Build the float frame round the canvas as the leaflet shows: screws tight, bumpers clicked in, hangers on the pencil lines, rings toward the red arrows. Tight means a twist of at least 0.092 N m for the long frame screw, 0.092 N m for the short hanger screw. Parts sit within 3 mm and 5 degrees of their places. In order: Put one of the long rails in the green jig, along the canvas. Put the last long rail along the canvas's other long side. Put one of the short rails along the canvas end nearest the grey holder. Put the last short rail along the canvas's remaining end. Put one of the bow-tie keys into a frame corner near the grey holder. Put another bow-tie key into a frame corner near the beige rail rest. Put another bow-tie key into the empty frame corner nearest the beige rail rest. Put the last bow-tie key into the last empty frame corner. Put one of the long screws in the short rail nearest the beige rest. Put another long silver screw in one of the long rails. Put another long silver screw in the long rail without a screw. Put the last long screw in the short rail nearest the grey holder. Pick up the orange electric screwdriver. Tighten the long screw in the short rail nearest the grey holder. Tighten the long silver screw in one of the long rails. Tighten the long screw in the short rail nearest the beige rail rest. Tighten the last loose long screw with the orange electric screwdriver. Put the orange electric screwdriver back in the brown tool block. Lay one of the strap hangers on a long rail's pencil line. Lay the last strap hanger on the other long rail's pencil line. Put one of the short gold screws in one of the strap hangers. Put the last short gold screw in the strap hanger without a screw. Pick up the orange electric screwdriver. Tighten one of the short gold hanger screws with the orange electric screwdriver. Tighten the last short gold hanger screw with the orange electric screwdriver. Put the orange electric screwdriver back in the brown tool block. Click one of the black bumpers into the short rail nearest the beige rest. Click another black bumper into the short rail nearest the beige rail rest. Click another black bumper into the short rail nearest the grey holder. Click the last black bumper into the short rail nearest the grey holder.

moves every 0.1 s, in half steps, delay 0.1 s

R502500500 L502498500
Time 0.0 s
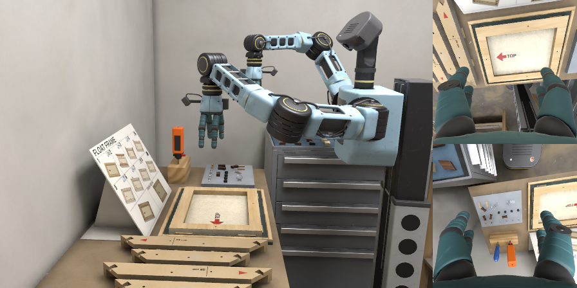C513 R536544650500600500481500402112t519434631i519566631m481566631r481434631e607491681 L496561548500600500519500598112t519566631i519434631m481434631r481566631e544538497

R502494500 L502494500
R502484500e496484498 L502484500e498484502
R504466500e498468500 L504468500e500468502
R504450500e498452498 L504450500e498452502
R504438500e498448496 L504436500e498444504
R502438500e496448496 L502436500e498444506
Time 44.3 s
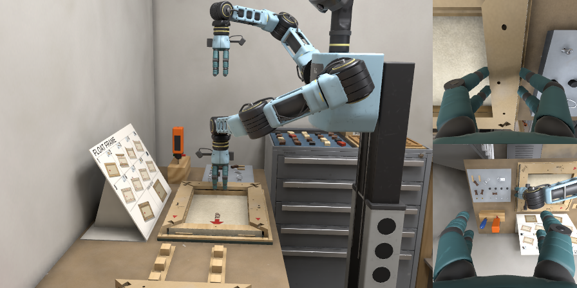C513 R504516639500600500493500400112t519434631i519566631m481566631r481434631e569472678 L504618610501600500507500600043t518528630i519469631m481469631r481528631e530545540

L502506498
L502504498
L502504498t501472490i500547475
hold
hold
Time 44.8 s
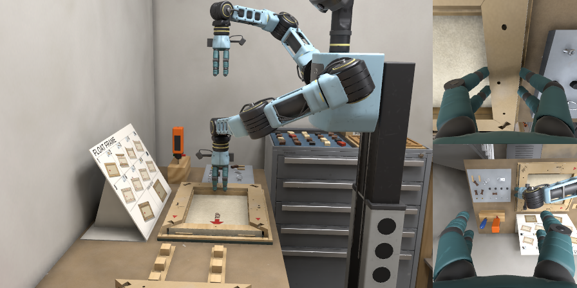C513 R504516639500600500493500400112t519434631i519566631m481566631r481434631e569472678 L504619610501600500507500600043t519528630i519469631m481470631r481529631e530546541

L502498498
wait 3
L502498498
L502498498500500500500
hold
hold
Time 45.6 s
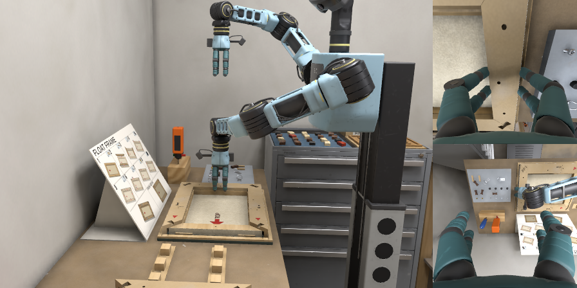C513 R504516639500600500493500400112t519434631i519566631m481566631r481434631e569472678 L504618610501600499507501600043t519528630i519469631m481470631r481529631e530546540

Lt500473491i500545478m500545478r500458479
L502500498t500486497i500524493m500524493r500478493
L502502498t500501500i500499500m500499500r500501500
Lt500502500i500498500m500498500r500502500
Lt500503500i500496500m500496500r500503500
L502502498
Lt500502500r500502500
Lr500502500
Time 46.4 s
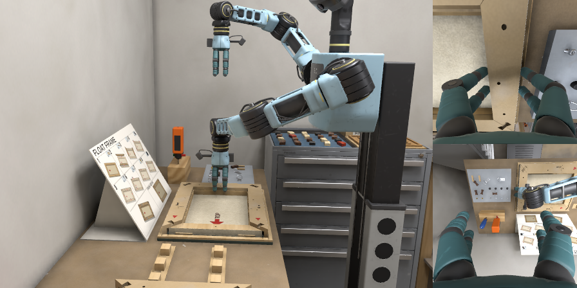C513 R504516639500600500493500400112t519434631i519566631m481566631r481434631e569472678 L504619610501600499507501600051t519532630i519465631m481465631r481532631e531546541

Lt500502500i500501500
L502490496i500501500
L502476496t500501501
L499460478t500501501r500501501
L495450448
L489458406r500501500
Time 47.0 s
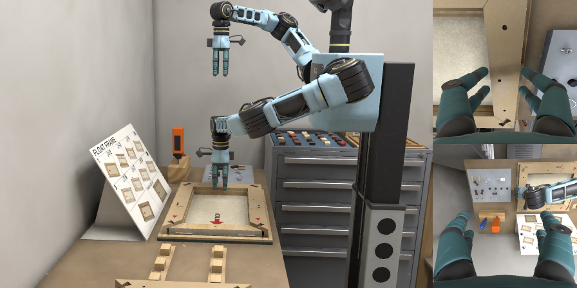C513 R504516640500600500493500400112t519434631i519566631m481566631r481434631e569472678 L504615609501600500507500600053t519535631i519466631m481465631r481534631e528544536

L484476373
L481492353
L481500347500500498500
L481500347
L481500347
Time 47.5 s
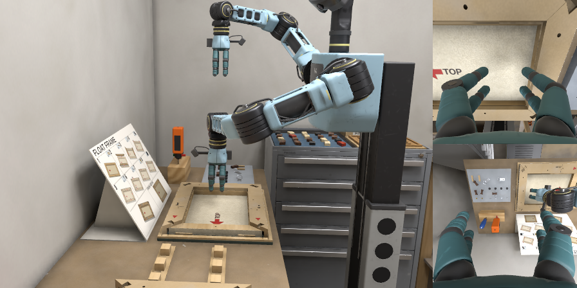C513 R504516639500600500493500400112t519434631i519566631m481566631r481434631e569472678 L500611581500600501507499600053t519535631i519466631m481465631r481535631e523543506

L480500345
L478502345
L478502345
L478502345
L481502347500498500500
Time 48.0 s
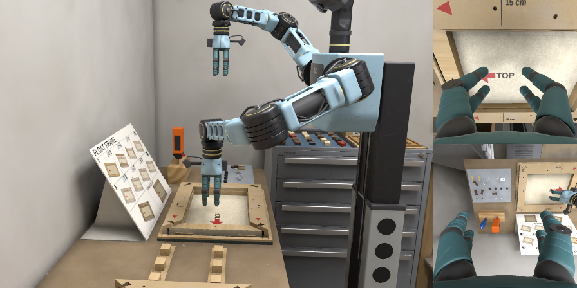C513 R504516639500600500493500400112t519434631i519566631m481566631r481434631e569472678 L495611549500600501507499600053t519535631i519466631m481465631r481535631e531539480

L481502347
L481502347
L481500349
L481500349
L481500349
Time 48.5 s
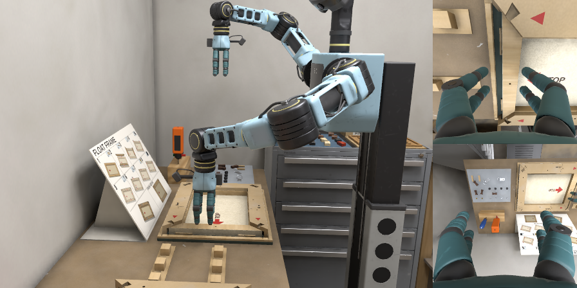C513 R504516639500600500493500400112t519434631i519566631m481566631r481434631e569472678 L490611519500600501507499600053t519535631i519466631m481465631r481535631e541535465

L479500349
L479500349
L479500351
L481500351
L481500351
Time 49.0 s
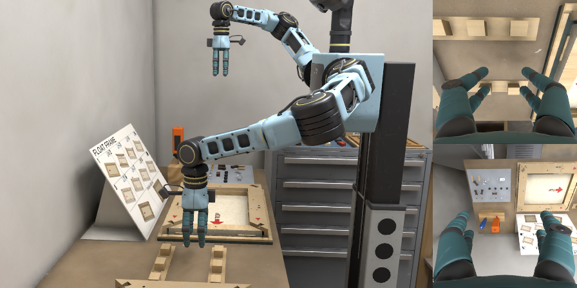C513 R504516639500600500493500400112t519434631i519566631m481566631r481434631e569472678 L485612486501600501507499600053t519535631i519466631m481465631r481535631e551530456

L481500351
L481502353
L481504357
L486510387
L492516428
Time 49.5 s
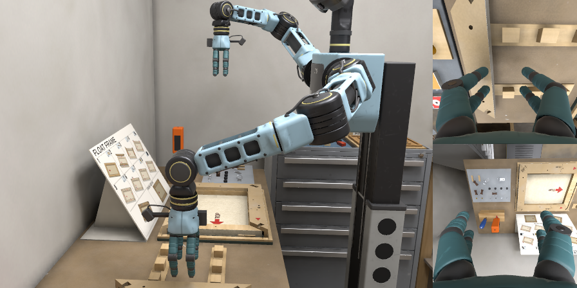C513 R504516639500600500493500400112t519434631i519566631m481566631r481434631e569472678 L480612454501600502506498600053t519535631i519466631m481465631r481535631e552530455

L498516468
L500510490
hold
hold
hold
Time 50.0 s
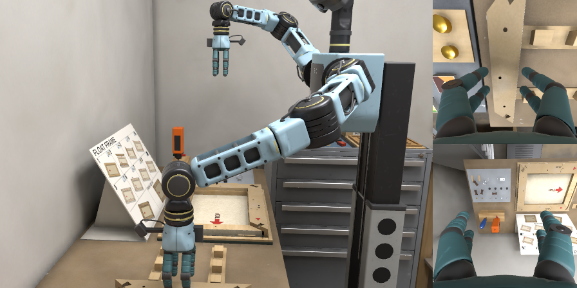C513 R504516639500600500493500400112t519434631i519566631m481566631r481434631e569472678 L479615444501600501506499600053t519535631i519466631m481465631r481535631e549533458

hold
hold
L500498506
L500496508
hold
hold
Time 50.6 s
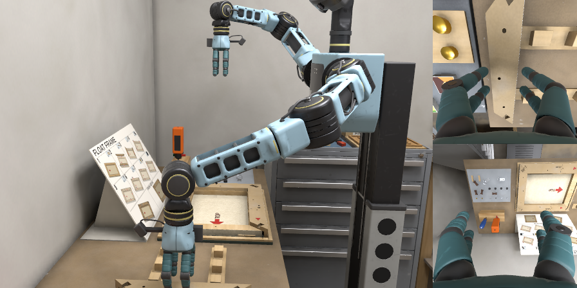C513 R504516639500600500493500400112t519434631i519566631m481566631r481434631e569472678 L479615444500600501507499600053t519535631i519466631m481465631r481535631e549533458

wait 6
L504498502
hold
hold
hold
L506510498
L508520494498500502500
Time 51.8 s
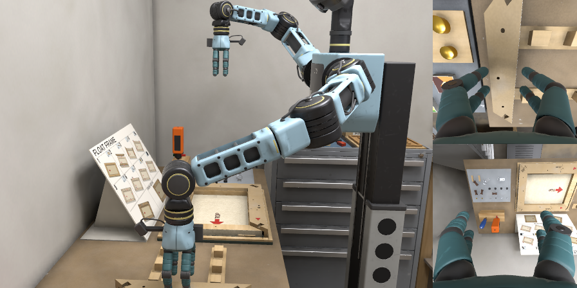C513 R504516639500600500493500400112t519434631i519566631m481566631r481434631e569472678 L479615444500600501506499600053t519535631i519466631m481465631r481535631e549533458

L508526494
L506522498
hold
hold
hold
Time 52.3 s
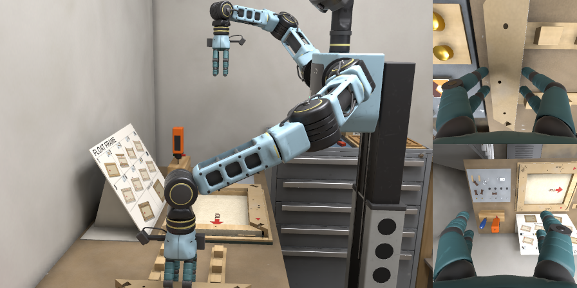C513 R504516639500600500493500400112t519434631i519566631m481566631r481434631e569472678 L480620444500600500506500600053t519535631i519466631m481465631r481535631e549534458

hold
Lt500495500i500505500m500505500r500495500
hold
Lt500495500i500505500m500505500r500495500
Lt500500499i500501500m500501500r500500501
Lt500486496i500521495m500520495r500480495
Lt500473490i500540483m500539484r500461484
Lt500464484i500551470m500551471r500449471
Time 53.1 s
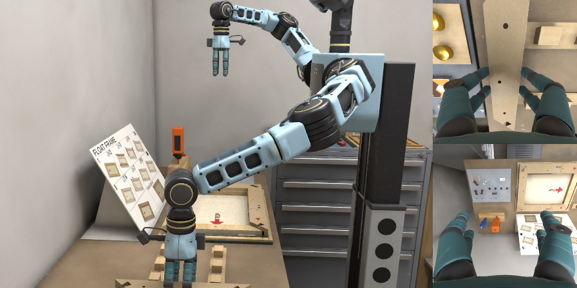C513 R504516639500600500493500400112t519434631i519566631m481566631r481434631e569472678 L480620444500600500506500600045t519530630i519470631m481470631r481530631e549534458

Lt500465485
Lt500466486i500550471m500549472r500452473
Lt499467487i500549472
Lt499468487i500549473m500548473r500453474
hold
Lm500548474r500454475
hold
L502486502
L502464502
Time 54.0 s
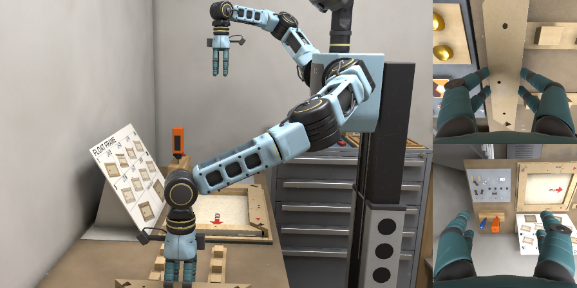C513 R504516639500600500493500400112t519434631i519566631m481566631r481434631e569472678 L480620444500600500506500600043t518529630i519470631m481470631r481529631e549534458

L504440508500488500500
L507424524500470500500
L512428539500450500500t501469488i500548473
L515450553502434500500
L515474559502422500500
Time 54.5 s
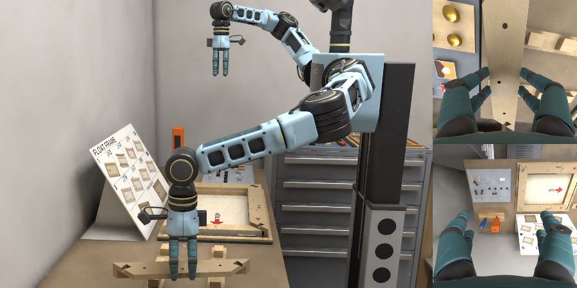C513 R504516639500600500493500400112t519434631i519566631m481566631r481434631e569472678 L481607449499600499482501598043t519529630i519470631m481470631r481529631e555528453

L515492563502418500500
L515498563502418498500
L517498563502418500500e500496498
L517498563502418500500e500494498
L517498563500418500500
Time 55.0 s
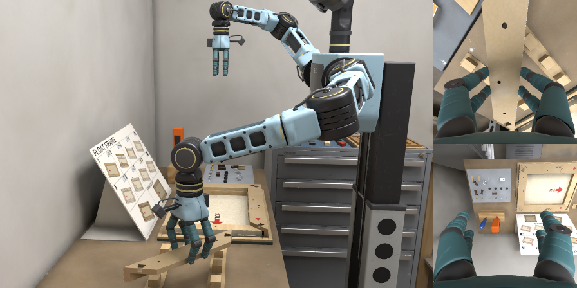C513 R504516639500600500493500400112t519434631i519566631m481566631r481434631e569472678 L484606460500600500433500574043t519529630i519470631m481470631r481529631e557527452

L517498563500418500500
L517498563500418500500
L517498563502418500500
L517498561502418500500
L517498561502418500500
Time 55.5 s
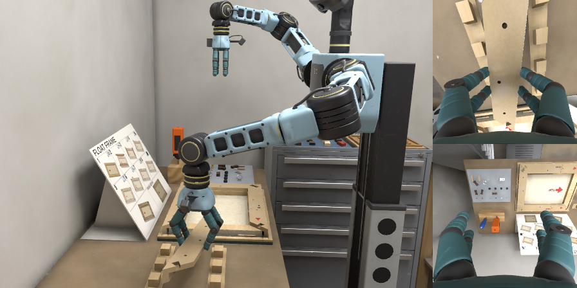C513 R504516639500600500493500400112t519434631i519566631m481566631r481434631e569472678 L487606475499600500401499515043t519529630i519470631m481470631r481529631e557527452

L517500563502418498500
L515500563500418498500
L515498563500418500500
L515498561500418500500
L517498561502418500500
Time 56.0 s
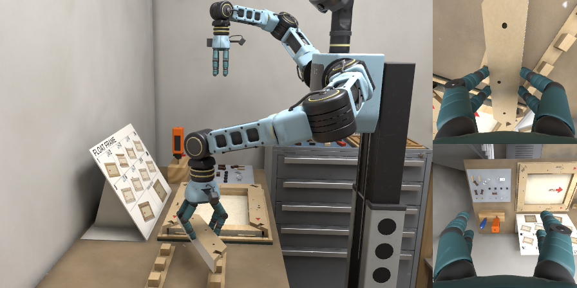C513 R504516639500600500493500400112t519434631i519566631m481566631r481434631e569472678 L490606488500600499411499455043t519529630i519470631m481470631r481529631e555529453

L517498561502418500500
L517498561500418500500e481506513
L517500561500418500500
L515498563500418500500
L517500569502418500500
